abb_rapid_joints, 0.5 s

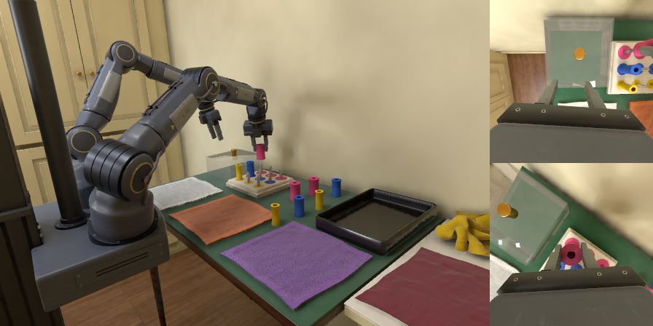R joints -29 70 -20 40 8 60 -22, 682 66 135, 26 22 -94, 65 -76 0, 36. L joints -6 34 -9 79 -16 52 -1, 595 256 178, 26 -2 -97, -9 -100 0, 53. Torso joints 494. Base. Camera -96 -868 412, 57 77 -27, 79 -61 -7
T_ROB_R: MoveAbsJ [-29.5,69.9,-19.9,40.0,7.5,60.1,-21.8], vmax, fine, tool0;
T_ROB_R: g_MoveTo 36.1;
T_ROB_L: MoveAbsJ [-5.6,33.7,-9.4,79.3,-15.7,52.2,-1.3], vmax, fine, tool0;
T_ROB_L: g_MoveTo 52.9;
Set_torso [493.6];
Set_base [0.0,0.0,0.0];

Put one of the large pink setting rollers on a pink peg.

T_ROB_R: MoveAbsJ [-29.2,70.6,-19.7,40.4,7.6,58.7,-21.9], vmax, fine, tool0;
T_ROB_R: g_MoveTo 33.3;
Set_base [-0.1,-0.1,0.0];
